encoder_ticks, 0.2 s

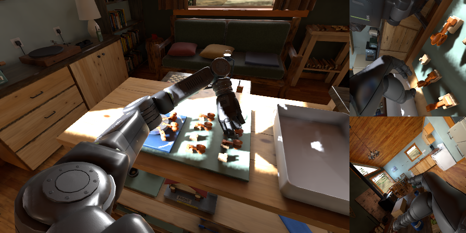R joints 30 132 24 130 -118 77 -21, 364 -354 600, 100 3 -9, 5 -97 23, 96, tips 15 -12 123, 21 106 124, 4 106 125, -13 107 122, -28 104 102. L joints 67 43 -47 66 111 -107 -133, 507 258 99, 27 -45 -85, 85 52 -1, 32, tips 15 -23 124, 24 -70 125, 6 -70 125, -10 -40 66, -22 -40 59. Torso joints 273. Base. Head 49 38. Camera 77 65 533, 49 59 -64, 75 -66 -4
2386,3554,2317,3526,707,2928,1812,96,15,-12,123,21,106,124,4,106,125,-13,107,122,-28,104,102,2810,2538,1513,2798,3316,830,530,32,15,-23,124,24,-70,125,6,-70,125,-10,-40,66,-22,-40,59,273,0,0,2048,2601,2476

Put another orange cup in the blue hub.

2387,3554,2317,3526,708,2928,1812,96,15,-12,123,21,106,124,4,106,125,-13,107,122,-28,104,102,2806,2502,1500,2773,3292,831,492,32,15,-23,124,24,-70,125,6,-70,125,-10,-40,66,-21,-40,59,273,0,0,2048,2600,2476
